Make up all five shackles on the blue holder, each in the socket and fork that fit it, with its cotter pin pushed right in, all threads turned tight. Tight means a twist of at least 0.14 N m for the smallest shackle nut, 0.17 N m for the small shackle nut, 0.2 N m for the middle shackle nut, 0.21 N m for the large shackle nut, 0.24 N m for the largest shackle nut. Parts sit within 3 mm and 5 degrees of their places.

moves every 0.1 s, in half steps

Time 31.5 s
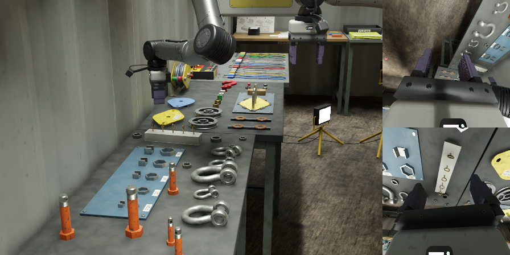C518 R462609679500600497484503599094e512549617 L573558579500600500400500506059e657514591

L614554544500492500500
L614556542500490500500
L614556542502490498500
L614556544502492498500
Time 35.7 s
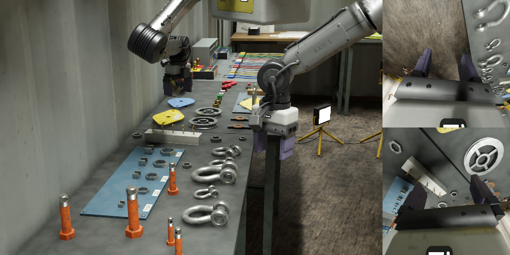C518 R481609707497600498571504570094e460549629 L537598509500600500429500571059e603501497

B521528418
B519528420
B517528423
B513527427
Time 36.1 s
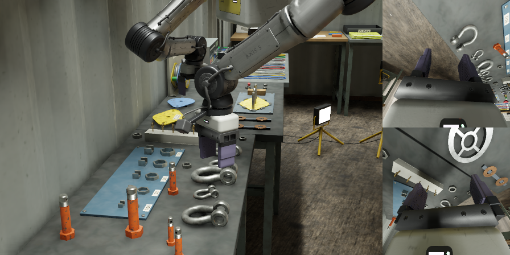C518 R497609706497600499586504551094e458549636 L505598501500600500448500585059e565501473

B511525431
B509523435
B507521440
B505519446
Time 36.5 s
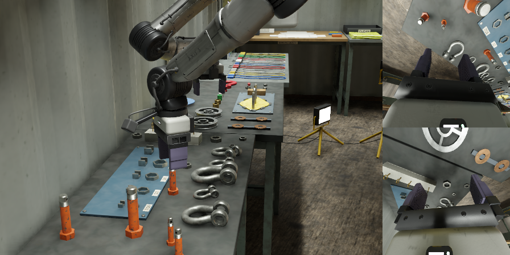C518 R512609703497600499594503534094e460549642 L481598501500600500464500593059e534501461

B504517452
B503515458
B502512464
B501509471
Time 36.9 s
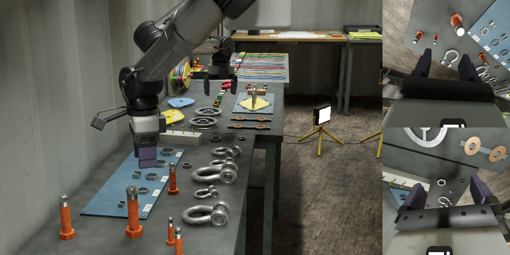C518 R521609700497600500597503523094e463549646 L467598503500600500476500597059e513501457

B500507478
B500505485
B501503493
hold
